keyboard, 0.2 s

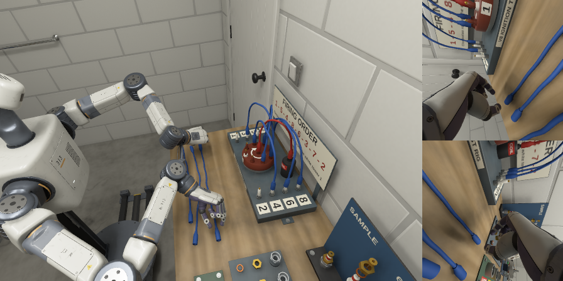R -54 698 362, 11 76 -65, 99 -2 15, 14, tips 15 27 125, 15 67 125, 7 44 74, -10 40 66, -22 39 59. L -123 699 770, -10 76 65, -98 2 -17, 14, tips 16 -26 124, 15 -67 125, 6 -43 74, -10 -40 66, -22 -39 60. Base. Camera 1580, -7 67 74, 100 10 0

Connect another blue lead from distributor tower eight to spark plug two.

R> f8 k1 q1 x1 L> f8 i1 e1 j1
